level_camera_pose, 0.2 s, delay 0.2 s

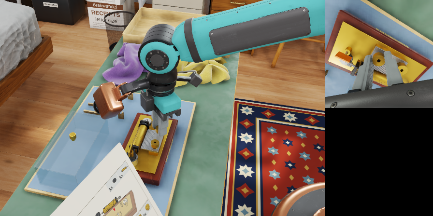R 6 578 607, 0 100 0, 49 0 -87, 20. Camera 662, 1 65 76, 100 -2 0
R502645402500600500549500413020

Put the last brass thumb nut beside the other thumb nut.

R502646402500600500549500413012
